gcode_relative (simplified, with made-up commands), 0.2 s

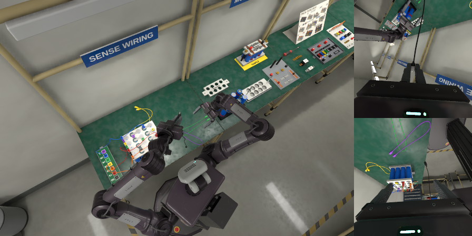R 268 -420 285, 23 63 -74, -94 34 0, 110. L 301 -185 643, 17 -89 -43, 91 31 -28, 11. Base. Camera 91 188 1560, 21 -37 -91, -78 -62 7

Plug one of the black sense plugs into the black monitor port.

T1 G91 G1 X0.5 Y0.7 Z0.2
T2 G91 G1 X2.6 Y9.9 Z-31.7 A-0.2 B0.1 C-0.1 S0.4
